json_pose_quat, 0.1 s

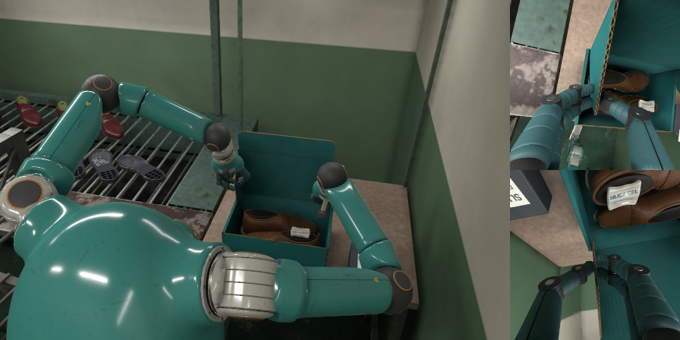R 586 -257 978, 62 13 -77, -10 99 9, 0, tips 0 -8 144, 12 7 144, -12 7 146. L 531 13 996, 44 -2 -90, 28 -95 15, 0, tips 0 7 144, 12 -7 145, -12 -8 146. Base. Camera -460 -444 1756, 78 31 -55, 38 -93 1
{"right": {"position": [0.586, -0.257, 0.978], "rotation": [0.334, -0.032, 0.940, 0.058], "gripper": 0.000, "thumb": [0.000, -0.008, 0.144], "index": [0.012, 0.007, 0.144], "middle": [-0.012, 0.007, 0.146]}, "left": {"position": [0.531, 0.013, 0.996], "rotation": [0.043, 0.962, 0.154, 0.222], "gripper": 0.000, "thumb": [0.000, 0.007, 0.144], "index": [0.012, -0.007, 0.145], "middle": [-0.012, -0.008, 0.146]}, "base": [0.000, 0.000, 0.000]}

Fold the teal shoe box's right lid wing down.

{"right": {"position": [0.577, -0.259, 0.962], "rotation": [0.411, -0.049, 0.905, 0.098], "thumb": [0.000, 0.006, 0.137], "index": [0.012, -0.001, 0.141], "middle": [-0.012, -0.002, 0.141]}, "left": {"position": [0.521, 0.011, 0.981], "rotation": [0.070, 0.949, 0.142, 0.273], "thumb": [0.000, -0.005, 0.138], "index": [0.012, 0.001, 0.141], "middle": [-0.012, 0.004, 0.140]}}
